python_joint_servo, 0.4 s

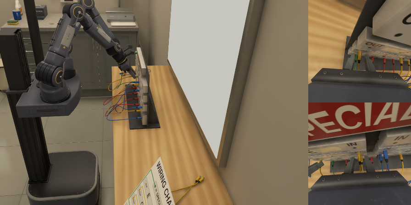R joints -62 55 -34 102 -29 13 68, 514 65 196, 56 8 -82, -1 -99 -10, 30. L joints 36 35 18 114 120 1 -145, 518 270 136, 56 -26 -79, -1 -95 30, 30. Torso joints 582. Base. Camera 382 -1534 950, 14 85 -51, 99 -14 4
right.servo_j([-1.077, 0.957, -0.590, 1.777, -0.497, 0.221, 1.184])
right.gripper.move(0.030)
left.servo_j([0.623, 0.618, 0.323, 1.991, 2.099, 0.014, -2.527])
left.gripper.move(0.030)
torso.move(0.582)
base.move(0.000, 0.000, 0.000)

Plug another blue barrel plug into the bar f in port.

right.servo_j([-1.223, 0.858, -0.645, 1.889, -0.491, 0.277, 1.212])
left.servo_j([0.657, 0.523, 0.336, 2.082, 2.077, 0.015, -2.511])
